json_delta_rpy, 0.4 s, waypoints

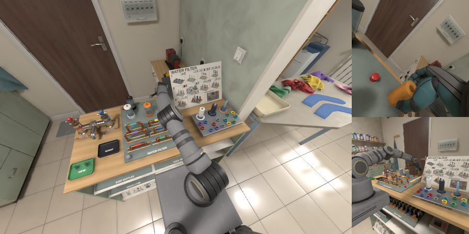R 733 37 916, 10 0 -100, 100 1 10, 50, tips 13 8 104, 18 71 105, 4 70 105. Base. Head -19 51. Camera 12 134 1543, 60 -20 -78, -32 -95 0

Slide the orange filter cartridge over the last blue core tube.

{"arm": {"position": {"x": -0.1, "y": 0.5, "z": 0.7}, "rotation": {"roll": 0.0, "pitch": 0.1, "yaw": -0.6}, "grip": 0.48, "thumb": {"thumb_x": -1.0, "thumb_y": 6.0, "thumb_z": 0.0}, "index": {"index_x": 0.0, "index_y": -5.0, "index_z": 0.0}, "middle": {"middle_x": 0.0, "middle_y": -5.0, "middle_z": 0.0}}, "base": {"forward": 0.0, "left": 0.8, "turn_left": 0.0}}
